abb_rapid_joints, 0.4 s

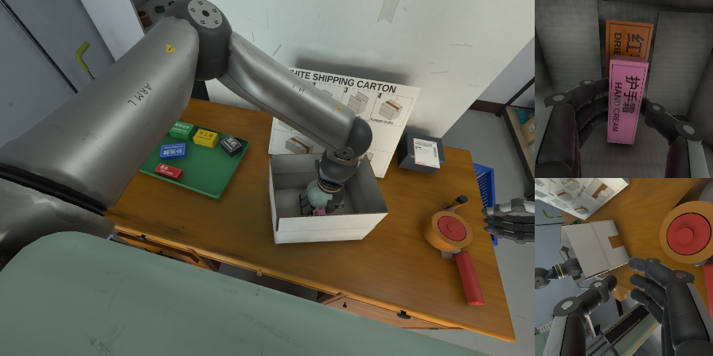R joints 80 87 -92 90 -61 47 -157, 460 -421 203, 16 75 -64, -13 -63 -77, 15, tips 0 -18 145, 23 15 146, 0 15 147, -23 15 146. L joints 97 -1 -119 96 -60 4 -65, 435 -49 75, -1 0 -100, 31 -95 0, 31, tips 0 25 144, 23 -23 147, 0 -23 146, -23 -24 146. Torso joints 767. Base. Head 15 57. Camera 123 16 695, 52 15 -84, 26 -96 0
T_ROB_R: MoveAbsJ [80.2,86.9,-92.2,90.1,-60.5,47.3,-157.5], vmax, fine, tool0;
T_ROB_R: g_MoveTo 14.9;
T_ROB_R: Set_thumb [0.0,-17.6,145.4];
T_ROB_R: Set_index [23.0,14.7,146.4];
T_ROB_R: Set_middle [0.0,15.0,146.7];
T_ROB_R: Set_ring [-23.0,14.6,146.3];
T_ROB_L: MoveAbsJ [97.0,-1.3,-119.1,96.1,-60.0,4.3,-65.3], vmax, fine, tool0;
T_ROB_L: g_MoveTo 30.8;
T_ROB_L: Set_thumb [0.0,25.1,144.2];
T_ROB_L: Set_index [23.0,-22.9,146.5];
T_ROB_L: Set_middle [0.0,-23.3,146.1];
T_ROB_L: Set_ring [-23.0,-23.7,145.9];
Set_torso [767.3];
Set_base [0.0,0.0,0.0];
Set_head [15.4,57.2];

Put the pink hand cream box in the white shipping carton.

T_ROB_R: MoveAbsJ [80.2,86.8,-92.2,90.0,-60.5,47.4,-157.5], vmax, fine, tool0;
T_ROB_R: Set_thumb [0.0,-17.1,145.2];
T_ROB_R: Set_index [23.0,15.0,146.5];
T_ROB_R: Set_middle [0.0,15.4,146.8];
T_ROB_R: Set_ring [-23.0,15.0,146.5];
T_ROB_L: MoveAbsJ [95.6,-1.5,-120.1,95.3,-59.1,3.0,-65.9], vmax, fine, tool0;
T_ROB_L: g_MoveTo 16.3;
T_ROB_L: Set_thumb [0.0,11.1,140.0];
T_ROB_L: Set_index [23.0,-14.2,144.4];
T_ROB_L: Set_middle [0.0,-15.5,144.2];
T_ROB_L: Set_ring [-23.0,-16.8,144.1];
Set_base [0.1,0.0,0.0];
Set_head [15.2,57.2];
